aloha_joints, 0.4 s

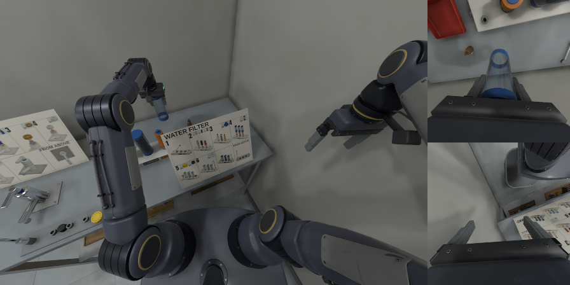R joints 34 -20 16 99 -14 93 -20, 260 -358 382, 0 0 -100, 0 100 0, 110. L joints -12 50 -22 48 -4 66 2, 689 244 232, 28 2 -96, -7 100 0, 57. Torso joints 575. Base. Camera 46 -6 720, 59 -4 -80, -7 -100 0
[-0.206, 0.879, -0.391, 0.839, -0.065, 1.159, 0.033, 0.52, 0.590, -0.345, 0.277, 1.727, -0.238, 1.631, -0.350, 1.00, 0.575, 0.000, 0.000, 0.000]

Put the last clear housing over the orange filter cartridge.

[-0.491, 0.661, -0.624, 1.152, -0.157, 1.195, 0.653, 0.46, 0.590, -0.344, 0.277, 1.726, -0.238, 1.631, -0.349, 1.00, 0.575, 0.000, 0.000, 0.000]
